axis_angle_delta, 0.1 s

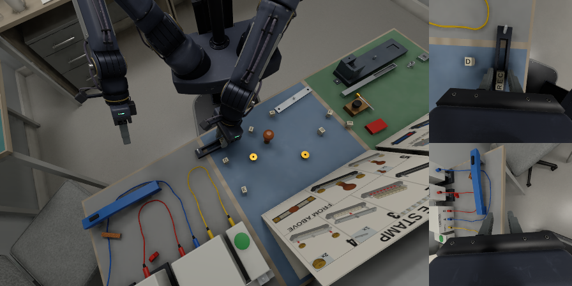R 397 -384 129, 53 -24 -81, -82 -37 -43, 32. L 435 -85 32, 8 -29 -95, -96 -28 0, 32. Camera 734 -87 705, -40 -3 -92, 18 98 -12

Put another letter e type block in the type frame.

right position: 0.0 0.0 0.0
left position: 0.0 -0.1 0.2; rotation: 0.95 -0.29 -0.12 0.1
